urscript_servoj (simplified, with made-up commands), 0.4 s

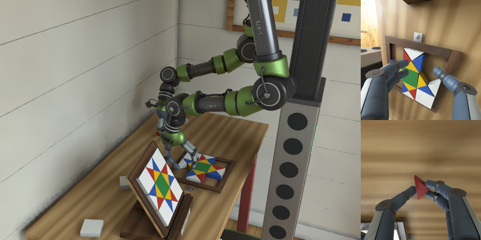R joints -17 1 71 42 -67 88, 423 -48 42, 0 -1 -100, 6 -100 1, 15, tips 0 -17 146, 12 17 146, -12 15 147. L joints -11 -26 99 -4 -57 -164, 237 180 61, -41 -4 -91, 91 5 -41, 49, tips 0 34 145, 12 -32 147, -12 -32 147. Torso joints 841. Base. Camera -176 1320 846, 32 -84 -45, -93 -37 3
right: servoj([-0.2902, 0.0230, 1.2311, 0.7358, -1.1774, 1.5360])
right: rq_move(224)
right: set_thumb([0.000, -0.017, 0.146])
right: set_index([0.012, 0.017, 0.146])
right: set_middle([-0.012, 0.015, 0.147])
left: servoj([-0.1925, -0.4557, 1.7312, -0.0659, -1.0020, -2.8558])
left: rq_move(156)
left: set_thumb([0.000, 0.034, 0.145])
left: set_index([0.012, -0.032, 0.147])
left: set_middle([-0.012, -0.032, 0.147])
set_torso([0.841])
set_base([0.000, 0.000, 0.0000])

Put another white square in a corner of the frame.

right: servoj([-0.5046, -0.0439, 1.4190, 0.5849, -1.1546, 1.8476])
right: rq_move(254)
right: set_thumb([0.000, -0.012, 0.144])
right: set_index([0.012, 0.014, 0.145])
right: set_middle([-0.012, 0.010, 0.146])
left: servoj([-0.0113, -0.2828, 1.6612, -0.1442, -1.0524, -2.6904])
left: rq_move(122)
left: set_thumb([0.000, 0.042, 0.145])
left: set_index([0.012, -0.041, 0.147])
left: set_middle([-0.012, -0.041, 0.147])
set_base([0.000, 0.000, 0.0001])
